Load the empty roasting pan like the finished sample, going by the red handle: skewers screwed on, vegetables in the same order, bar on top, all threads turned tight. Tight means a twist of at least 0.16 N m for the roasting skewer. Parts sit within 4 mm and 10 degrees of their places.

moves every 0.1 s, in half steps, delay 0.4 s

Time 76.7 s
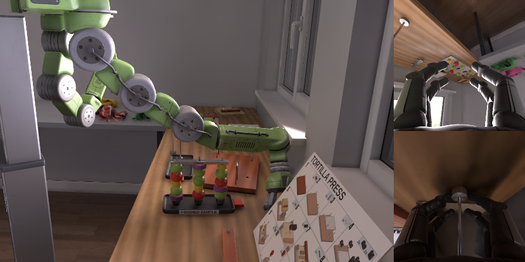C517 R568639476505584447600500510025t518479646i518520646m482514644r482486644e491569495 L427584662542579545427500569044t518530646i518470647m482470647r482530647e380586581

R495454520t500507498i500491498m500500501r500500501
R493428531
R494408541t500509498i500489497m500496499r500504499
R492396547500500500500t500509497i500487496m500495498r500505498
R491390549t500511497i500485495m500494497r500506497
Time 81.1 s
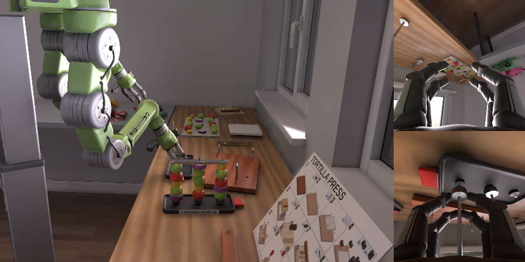C517 R486630570552585512476501597024t518481646i518520646m482506641r482494641e429593490 L426584662542579544427500569044t518530646i518470647m482470647r482530647e380587581

R501508498
R499510497
R498512499
R498512499
R499510497
R499506497
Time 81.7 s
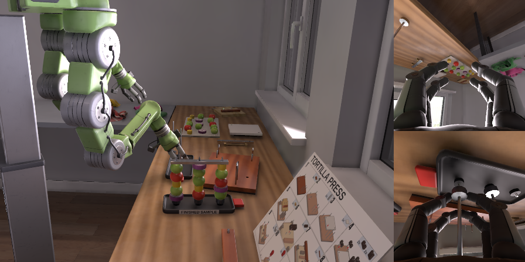C517 R487632570551585513476500597024t518481646i518520646m482506641r482494641e429593491 L426584662542579544427500569044t518530646i518470647m482470647r482530647e380587581

hold
hold
hold
hold
hold
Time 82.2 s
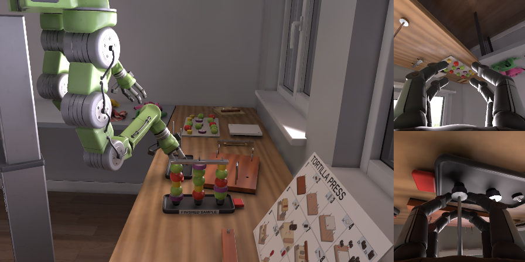C517 R487635570551585513476500597024t518481646i518520646m482506641r482494641e429593490 L426584662542579544427500569044t518530646i518470647m482470647r482530647e380587581

R499500497
R499502497500502500500
R499500497500508500500
R499500497500518500500
R500500496500530500500
R500500496500542500500
R499500494500554500500
R497498493500562500500
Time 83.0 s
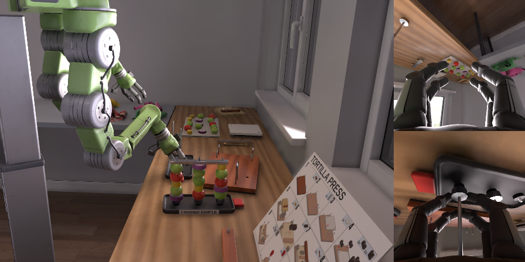C517 R487635570552585511480500598024t518481646i518520646m482506641r482494641e430593492 L426584662542579545427500569044t518530646i518470647m482470647r482530647e380587581

R497498493500564500500
R497498493500564500500
R498498496500554500500
R498498496502540501500
R498498496502522501500t500514494i500482494 L499498497
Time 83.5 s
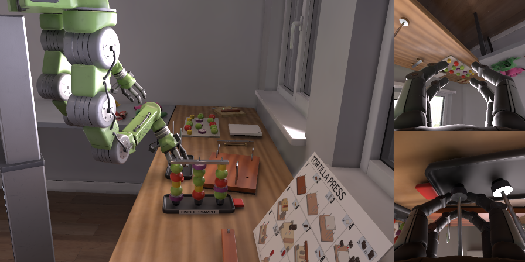C517 R487635568551585486526500596023t518480646i518520646m482506641r482494641e433590505 L426584662542579545427500569044t518530646i518470647m482470647r482530647e380587581

hold
hold
R498496499t500511496i500486496m500497499r500503499
Rt500504499i500495499m500499500r500501500
R500496500t500499500i500500499m500501500r500499500
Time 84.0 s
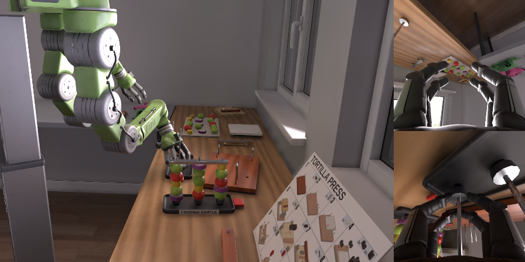C517 R486635567543585469559499580023t518480646i518519646m482506641r482494641e436588513 L426584662542579544427500569044t518530646i518470647m482470647r482530647e380587581

Rt500499500i500501500m500501500r500499500
Rt500499500i500501500m500502500r500498500
Rt500499500i500502500m500503500r500497500
Rt500496499i500504499m500508501r500492501
Rt500496499i500504500m500512503r500488503
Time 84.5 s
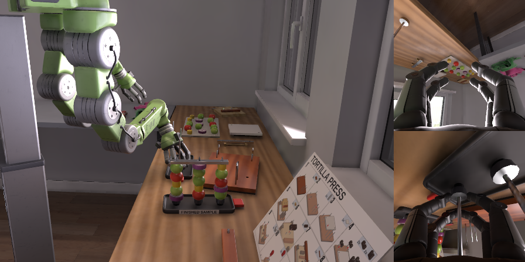C517 R486635567543585469559499581027t518478647i518521646m482507642r482493642e436587513 L426584662542579544427500569044t518530646i518470647m482470647r482530647e380587581

R499500497500492500500t500497500i500502501m500512504r500488504
R498500499500482500500t500500501i500501501m500509503r500491503
R496500500502466504500m500506502r500494502
R494500501503450507500t500501500
R493502503502428508500
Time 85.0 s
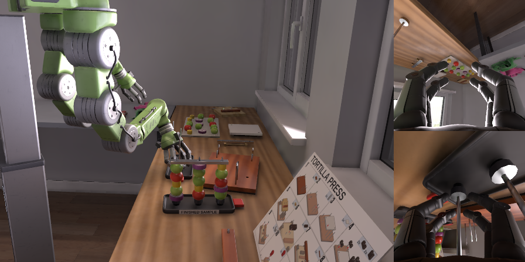C517 R486635567543585470557500582036t518473646i518525646m482519645r482481645e436588513 L426584662542579544427500569044t518530646i518470647m482470647r482530647e380587581

R492502502502410508500m500501500r500499500
R492502497501404510500m500501500r500499500
R495502497499402509500
R496502495499402509500
R496500495497404508500
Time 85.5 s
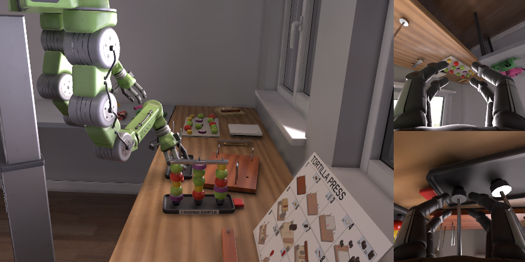C517 R485635569547588497506500600035t518474647i518525647m482525646r482475646e432592499 L426584662542579544427500569044t518530646i518470647m482470647r482530647e380587581

R497500493496402507500
R498502492494400506500
R501504491491402504500
R504502493492402502500
R505500496496402500500
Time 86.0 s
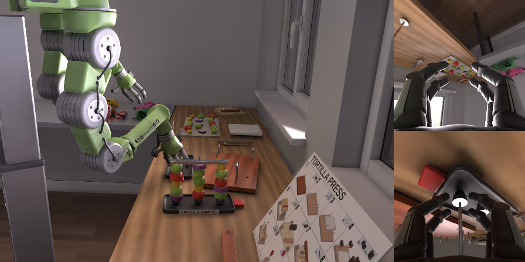C517 R483636569526592530424500566035t518474647i518525647m482525646r482475646e428593486 L427584662542579544427500569044t518530646i518470647m482470647r482530647e380587581

R506498499498400499500
R506498499500400500500
R506498501500402500500
R505500503501402498500
R502498504501402498500
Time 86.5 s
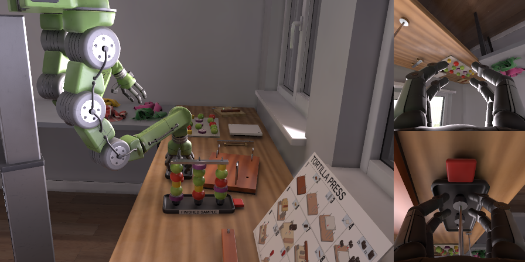C517 R483637568493594534402500480035t518474647i518525647m482525646r482475646e435591492 L427584662542579544427500569044t518530646i518470647m482470647r482530647e380587581

R501498506501402498500
R500498504501404498500
R498498503500418500500
R496498502500440500500
R497498501501466498500
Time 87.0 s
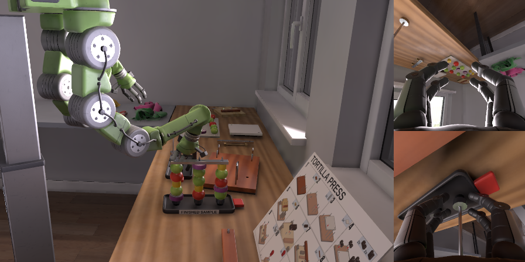C517 R484637569469594515456500410035t518474647i518525647m482525646r482475646e449584505 L427584662542579545427500569044t518530646i518470647m482470647r482530647e380587581

hold
hold
hold
R498502496t500505500i500495500m500495500r500505500
hold
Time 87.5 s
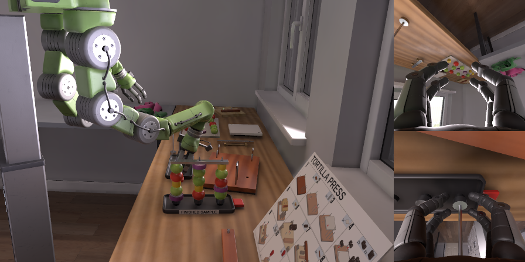C517 R484637570465594500502500400035t518474647i518525647m482525646r482475646e453578513 L426584662542579544427500569044t518530646i518470647m482470647r482530647e380587581

Rt500505500i500495500m500495500r500505500
R499500497t500505500i500495500m500495500r500505500
Rt500505500i500495500m500495500r500505500
Rt500505500i500495500m500495500r500505500
Rt500505500i500495500m500495500r500505500
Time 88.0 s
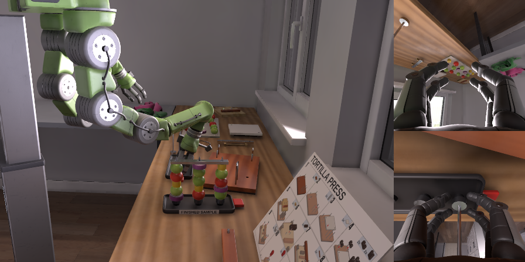C517 R483637569466594500501500400024t518480647i518520647m482520646r482480646e453578512 L426584662542579544427500569044t518530646i518470647m482470647r482530647e380587581

Rt500505500i500495500m500495500r500505500
R498498499498500499500t500505500i500495500m500495500r500505500
Rt500499500i500495500m500498500r500500499
Ri500495500m500500499r500499500
Rt500508497i500490496m500489496r500510496
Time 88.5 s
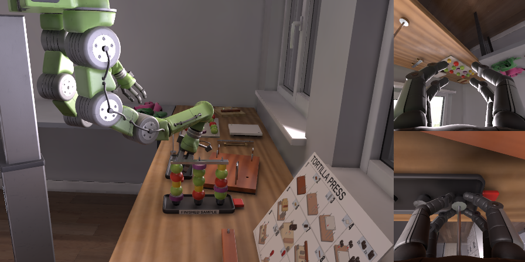C517 R484637569466594500501500400011t518487647i518514647m482514647r482486647e453578512 L426584662542579544427500569044t518530646i518470647m482470647r482530647e380587581

Rt500522490i500475486m500473486r500529486
R499498497502504501500t500526486i500470480m500468481r500534480
R499500497500516500500i500470480m500471481r500531481
R500502496500532500500m500474483r500527483
R499502494500556500500t499522487i500467478m500471482r500530482
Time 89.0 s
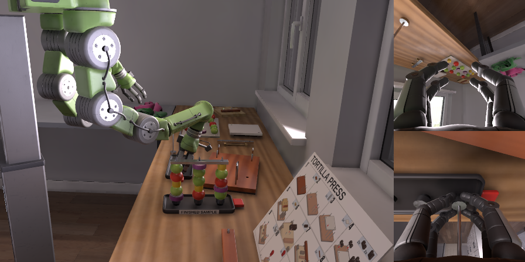C517 R483637569466594499501500400000t519493645i518507646m482505643r482494644e453578512 L426584662542579545427500569044t518530646i518470647m482470647r482530647e380587581

R497502493499574497500t499525485i500464474m500468478r500533478
R497502493499584497500t499526483i500461470m500464474r500536474
R497502493498586499500i500461469r500537473
R496502495498586499500i500460469m500464473r500538473
R496504495498586499500t497519486
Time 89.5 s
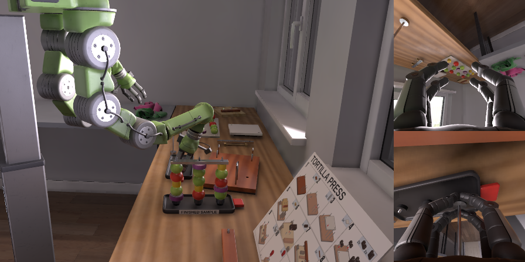C517 R483637569467594513463500407000t521499643i518506645m482505643r482494643e449583506 L426584662542579544427500569044t518530646i518470647m482470647r482530647e380587581

R498504496498584499500
R497504498498584499500t498493506i500497500m500501503r500499503
R495504497498586499500
R495506497498586499500r500500503
R497508501497586501500t498498501i500488495m500494498r500505498
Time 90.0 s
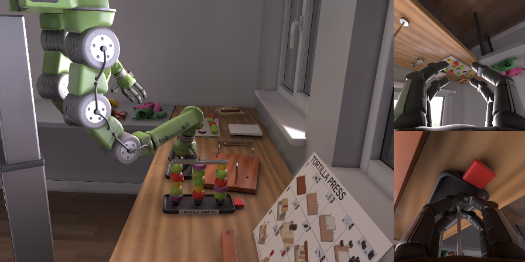C517 R483637569486594532408500461000t521503640i518508646m482504643r482495643e438590495 L426584662542579545427500569044t518530646i518470647m482470647r482530647e380587581

R497510501499586502500t497511494i500470483m500476486r500523487
R497510501500586500500t497521485i500456468m500462472r500536473
R497510501500586500500t497524483i500453462m500458467r500540468
R499508502499586502500m500460469
R499508502499586502500t498521485i500453463
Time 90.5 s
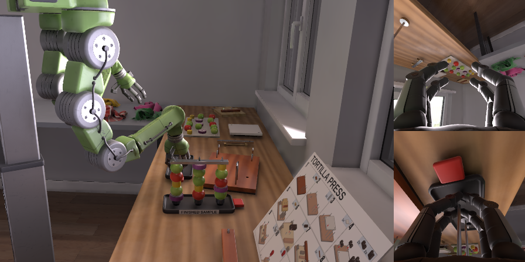C517 R483636569513594532407500538000t521500643i518509648m482507646r482495645e430593488 L426584662542579545427500569044t518530646i518470647m482470647r482530647e380587581

R499508502497586501500
R501508503499584502500
R502508501499584502500
R502508501499586502500
R502510501499586502500
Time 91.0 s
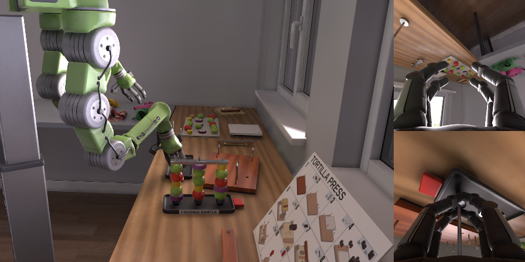C517 R482636569532594513462500592000t520503641i518509648m482505645r482496645e431593492 L426584662542579545427500569044t518530646i518470647m482470647r482530647e380587581

R503510499499584502500
R503508499499570502500
R502508497499552502500
R502508497500528500500
R500508496500510500500
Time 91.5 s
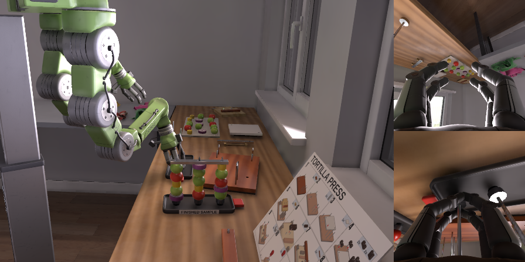C517 R482636570532594487538500593000t520503641i518509648m482505645r482495645e436590507 L426584662542579545427500569044t518530646i518470647m482470647r482530647e380587581

hold
hold
Rt498520486i500454463m500461470r500539469
R500506496t499511493i500465476m500472481r500528481
Rt499491502i500490492m500496496r500504496
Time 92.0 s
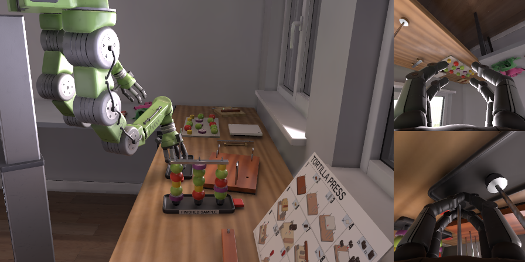C517 R483636570528594480559500581000t520503641i518509648m482505645r482495645e437588511 L426584662542579544427500569044t518530646i518470647m482470647r482530647e380587581

Rt499477505i500510498m500515501r500485501
Rt499477505i500513499m500517502r500483502
Rt499477507r500482503
R495504490499492502500t499478506r500484503
R495502490499482502500t498478506i500506501r500485503
R496498495500466500500t498493501r500494501
R496498495500450500500t499504499i500501500r500502499
R496498495500428500500t500507499r500504499
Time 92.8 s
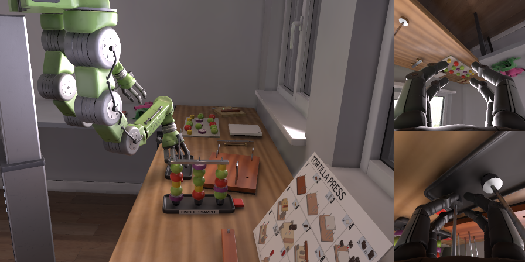C517 R483637570528594480558500582025t520479646i518520646m482521646r482480646e437589511 L426585663542579544427500569044t518530646i518470647m482470647r482530647e380587581

R497500493500412500500r500504500
R496500491500404500500
R499498490500404500500
R502500489502404501500
R504500490502402501500
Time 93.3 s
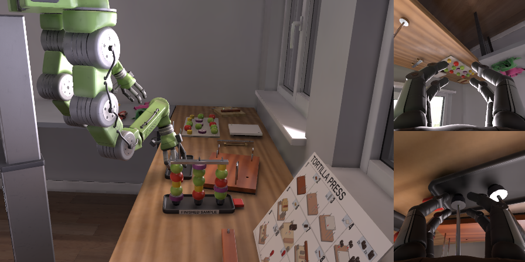C517 R482637570534594497506501600029t518477647i518522647m482522646r482477646e433592500 L426585663542579544427500569044t518530646i518470647m482470647r482530647e380587581

R504500493501402498500
R506498494501402498500
R506498494500404500500
R507500497500402500500
R507500497500402500500
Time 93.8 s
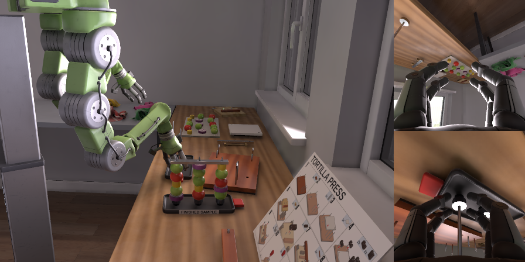C517 R482637568524594523431500573029t518478647i518522647m482522646r482478647e429593488 L426584662542579544427500569044t518530646i518470647m482470647r482530647e380587581

R506498499500402500500
R507498500501402498500
R506500501501402498500
R505500503500402500500
R505498503500404500500
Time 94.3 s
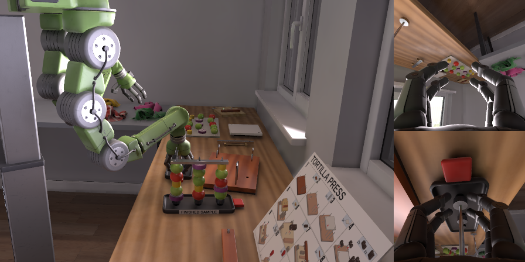C517 R483637568496594533400499490029t518478647i518522647m482522646r482478647e435591492 L427584662542579545427500569044t518530646i518470647m482470647r482530647e380587581

R502496504500402500500
R500498504500404500500
R497498505501420498500
R496498502501442498500
R496498500500468500500
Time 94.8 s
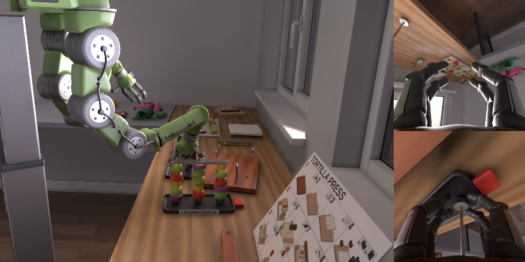C517 R484637569471594518446499416029t518478647i518522647m482522646r482478647e449584505 L427584662542579545427500569044t518530646i518470647m482470647r482530647e380587581

R497498498500488500500
R499500497
hold
Rt500503500i500497500m500497500r500504500
R499500497t500506500i500495500m500495500r500506500
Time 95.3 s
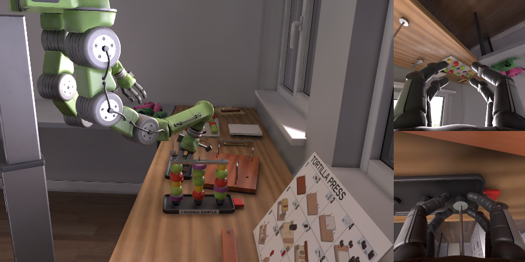C517 R483637569465594500498499400029t518478647i518522647m482522646r482478647e453579512 L426584662542579544427500569044t518530646i518470647m482470647r482530647e380587581

R499502494503500499500i500495500r500506500
Rt500506500i500495500m500495500r500506500
Rt500506500i500495500m500495500r500506500
Rt500506500i500495500m500495500r500506500
Rt500506500i500495500m500495500r500501499
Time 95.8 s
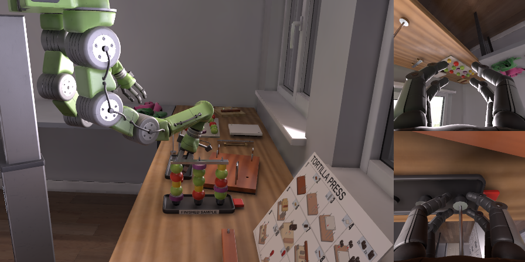C517 R483637569466594500499500400021t518482647i518519647m482519647r482482647e453579512 L427584662542579544427500569044t518530646i518470647m482470647r482530647e380587581

Rt500503500i500495500m500500499
Rt500500499i500495500m500500499
Ri500495500
Rt500507497i500492497m500492497r500508497
Rt500520491i500476486m500474488r500526487
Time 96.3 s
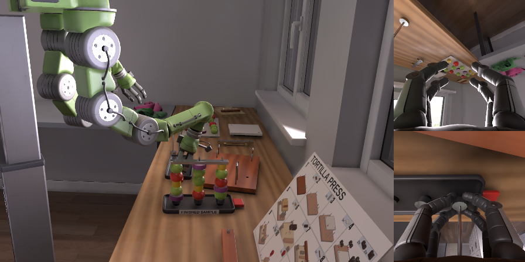C517 R483637569466594501499501400006t518490647i518512647m482514647r482486647e452579511 L426584662542579544427500569044t518530646i518470647m482470647r482530647e380587581

R498500499500504500500t500529483i500463473m500461476r500540475
R500500500500516500500t500527481i500460468m500460471r500541470
R499502497500532500500t499527482i500460469m500464474r500536474
R500502496500556500500t498523484
R499504494500574500500t498522485
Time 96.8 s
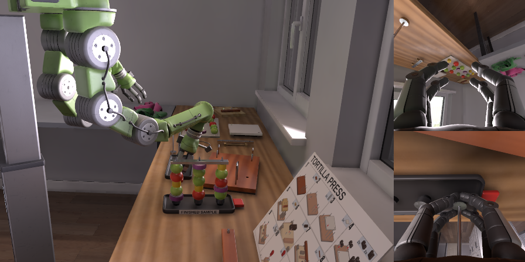C517 R483637569466594501497500400000t519496644i518507645m482507643r482493644e452579511 L426584662542579545427500569044t518530646i518470647m482470647r482530647e380587581

R499504494498582499500
R498504496498586499500
R498504496500586500500i500459468
R498504496500584500500r500535474
R497504498500586500500
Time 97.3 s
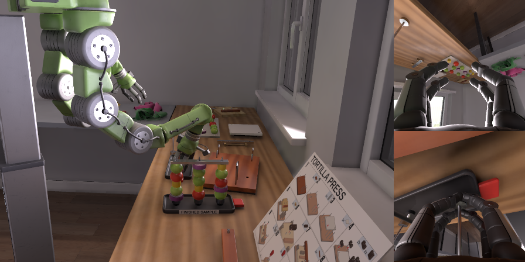C517 R483637569471594518447500415000t520501642i518508646m482507643r482494644e447586503 L426584662542579545427500569044t518530646i518470647m482470647r482530647e380587581

R497504498500586500500
R497504498500586500500i500458467
R496504500500584500500t498491505i500499500m500504503r500496503
R496504500499584502500t498493506i500499500m500501504r500498504
R497504501499584502500m500501503
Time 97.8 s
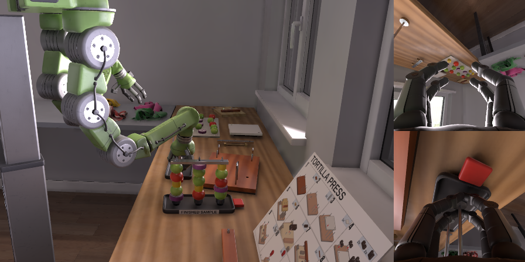C517 R483637568492594534403500478000t521503641i518508646m482506643r482496643e435592492 L426584662542579545427500569044t518530646i518470647m482470647r482530647e380587581

R499508502500586500500m500499502r500501502
R500510504500586500500t498499501i500492497m500496499r500503499
R500510504499584502500t498511493i500475486m500478488r500520488
R501510506499584502500t498522485i500461473m500464475r500534475
R502510504499586502500t498526480i500456464m500459468r500540467
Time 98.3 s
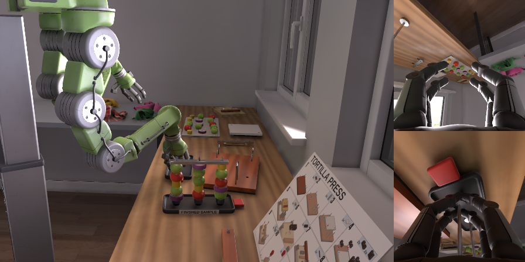C517 R482636568521594528420500560000t521499645i518509647m482507646r482495646e429593487 L426584662542579545427500569044t518530646i518470647m482470647r482530647e380587581

R502508504500586500500t497523483i500456465m500461470r500540468
R503508502500584500500r500539469
R503508502501584503500
R503508502501586503500
R504508500499584502500
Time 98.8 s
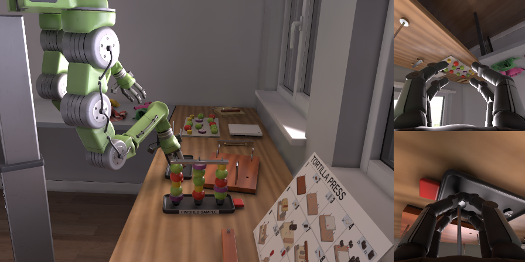C517 R482637569534594508477500597000t521504641i518508647m482505644r482495645e431593494 L426584662542579545427500569044t518530646i518470647m482470647r482530647e380587581

R503508499499570502500
R502508497499552502500
R500508496501528503500r500539470
R500508496501510503500
hold
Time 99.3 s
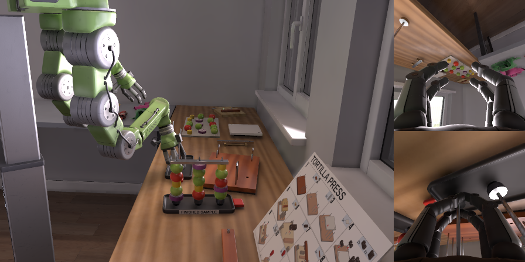C517 R483637570530594482552499585000t520504641i518510648m482505644r482496644e436590509 L426584662542579544427500569044t518530646i518470647m482470647r482530647e380587581

hold
R499506494t498520486i500455465m500462471r500538471
Rt498510493i500466476m500473482r500528481
Rt499490502i500490492m500496496r500503496
R499504494t499476505i500510498m500515502r500485502
Rt499475506i500512499m500516502r500483502
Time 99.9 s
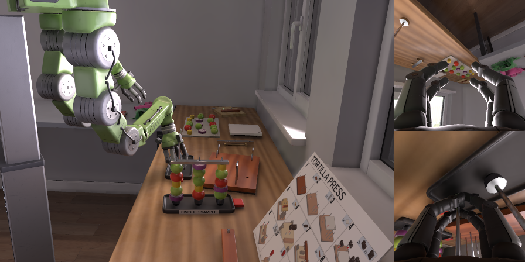C517 R483637570528594480559500581000t520504641i518510648m482505644r482496644e438589511 L426584662542579545427500569044t518530646i518470647m482470647r482530647e380587581

Rt499477507r500482504
R495504490500494500500t499478506i500508501r500484503
R496502491498482499500t498479505i500508501r500485503
R496500495500464500500t498488502
R495500497500448500500t499501500i500501500r500501500
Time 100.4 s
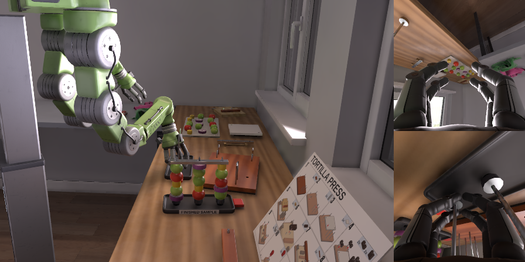C517 R483637570527594480559499580009t520491642i518516646m482519646r482487644e438589511 L427585663542579544427500569044t518530646i518470647m482470647r482530647e380587581

R496500495500428500500t500506499r500504499
R495500492500412500500t500507499i500499500
R499498490501406498500r500503500
R500498488501406498500
R501500491500404500500
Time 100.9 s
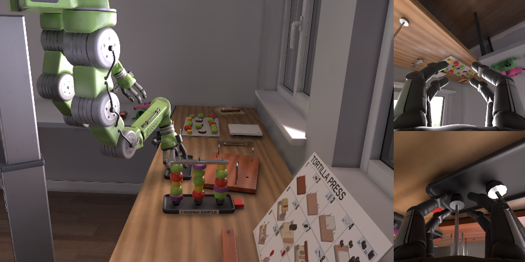C517 R482637569532594489532500595034t518473647i518523647m482521646r482474647e434591503 L426584662542579544427500569044t518530646i518470647m482470647r482530647e380587581

R504500493500404500500
R506498494501404498500
R504500493501404498500
R504500493500404500500
R506500494500404500500
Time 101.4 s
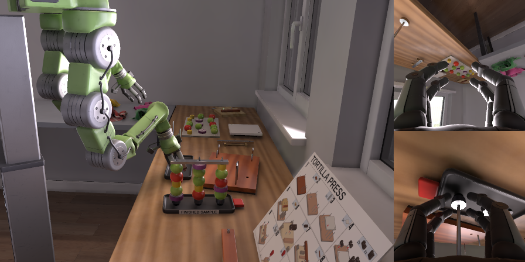C517 R482637568528594518446500584028t518478646i518522646m482521646r482478647e430593489 L426584662542579545427500569044t518530646i518470647m482470647r482530647e380587581

R507498497500404500500
R506500499500404500500
R506498501501404498500
R506498501501404498500
R506498501501402498500
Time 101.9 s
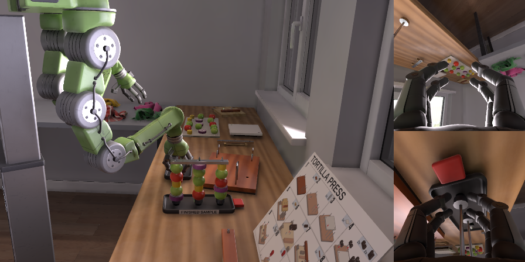C517 R483637568503594534401500511028t518478646i518522646m482522646r482478647e432592490 L426584662542579545427500569044t518530646i518470647m482470647r482530647e380587581

R503500502500402500500
R502498504500404500500
R501498506501408498500
R497498505501422498500
R496498502501440498500
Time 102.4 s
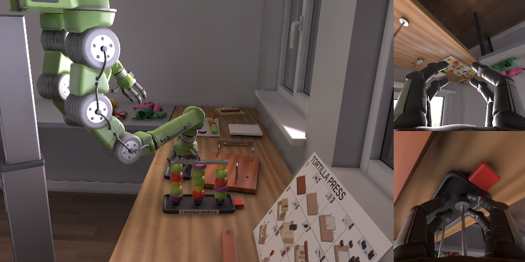C517 R484637568475594524430500429028t518478646i518522646m482522646r482478647e445587501 L427584662542579545427500569044t518530646i518470647m482470647r482530647e380587581

R497498501501466498500
hold
hold
hold
R497500493500500500500t500505500i500495500m500496500r500505500
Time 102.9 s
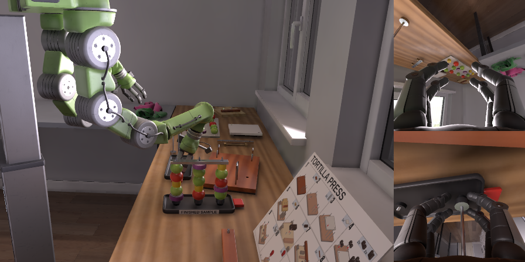C517 R483637569465594503492500400028t518478646i518522646m482522646r482478647e452580511 L426584662542579544427500569044t518530646i518470647m482470647r482530647e380587581

R494500491
Rt500505500i500495500m500496500r500505500
Rt500505500i500495500m500496500r500505500
Rt500505500i500495500m500496500r500505500
Rt500505500i500495500m500496500r500505500
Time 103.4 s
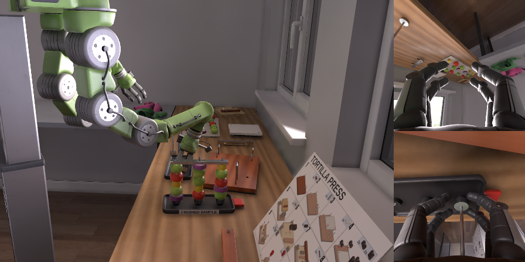C517 R483637569466594502494500400023t518481646i518520647m482520646r482480647e452580510 L426584662542579544427500569044t518530646i518470647m482470647r482530647e380587581

Rt500505500i500495500m500496500r500506500
Rt500505500i500495500m500495500r500506500
Rt500505500i500495500m500501500r500500499
Rt500505500i500494500m500501500
Rt500505499i500493499
